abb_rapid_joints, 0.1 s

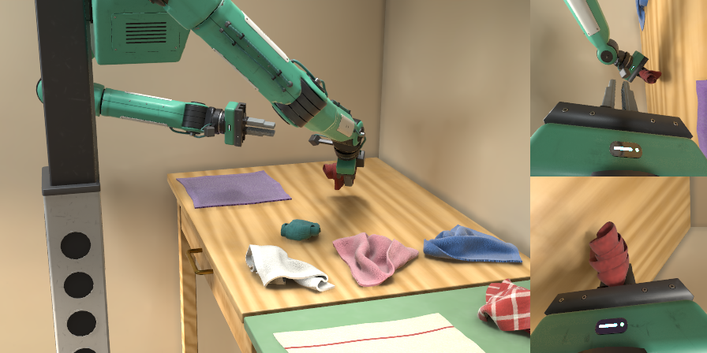R joints 46 -5 -79 44 58 -34 -105, 628 181 195, 26 52 -81, 39 72 58, 12. L joints -35 16 -5 116 119 -16 144, 404 195 349, 88 -46 -10, 4 27 -96, 12. Torso joints 885. Base. Camera -137 -1748 846, 25 92 -30, 97 -26 0
T_ROB_R: MoveAbsJ [45.7,-5.4,-79.3,44.2,57.5,-34.0,-104.9], vmax, fine, tool0;
T_ROB_R: g_MoveTo 11.9;
T_ROB_L: MoveAbsJ [-35.0,16.5,-5.5,115.9,119.2,-16.3,144.2], vmax, fine, tool0;
T_ROB_L: g_MoveTo 12.2;
Set_torso [885.1];
Set_base [0.0,0.0,0.0];

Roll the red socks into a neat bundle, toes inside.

T_ROB_R: MoveAbsJ [42.0,-3.8,-77.6,43.3,62.1,-25.2,-113.3], vmax, fine, tool0;
T_ROB_R: g_MoveTo 7.4;
Set_base [0.1,0.0,0.0];
